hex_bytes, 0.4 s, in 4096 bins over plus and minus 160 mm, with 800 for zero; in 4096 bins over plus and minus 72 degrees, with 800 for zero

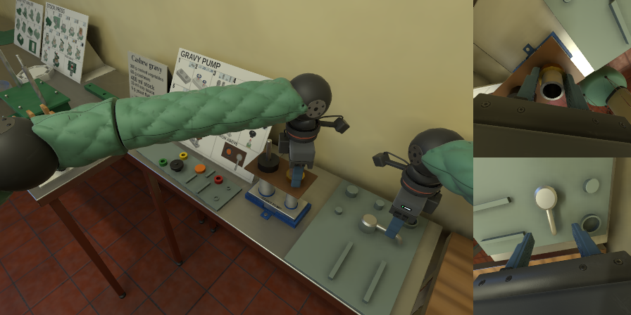R 345 558 381, 0 100 0, 64 0 77, 65. L 124 494 474, 0 100 0, -9 0 -100, 42. Base. Camera 637, -2 68 74, 100 3 0

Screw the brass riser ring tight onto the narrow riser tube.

8028018008008008006977FD8067F9802802D51B54800800800
